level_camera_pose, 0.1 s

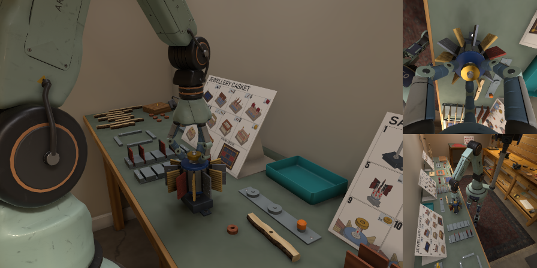R -29 304 681, 0 100 0, 99 0 13, 47, tips 0 -32 146, 27 16 147, -28 16 146. Base. Camera 455, -1 34 94, 100 3 0
R493576420500600500599500513047t500500500i500500500m500500500 B500500500

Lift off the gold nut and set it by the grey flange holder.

R493576420500600500593500464047m499500500
